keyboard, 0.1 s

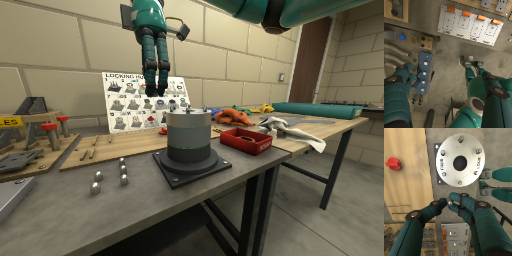R -82 -10 284, -1 100 0, 51 0 -86, 2, tips 0 -9 145, 12 11 146, -12 8 147. L -460 -245 -172, 0 100 0, 77 0 64, 126, tips 0 75 145, 12 -74 147, -12 -74 147. Base. Head -40 15. Camera 1018, 0 26 97, 100 0 0

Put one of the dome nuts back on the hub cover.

R> d20 w6 q6 x2
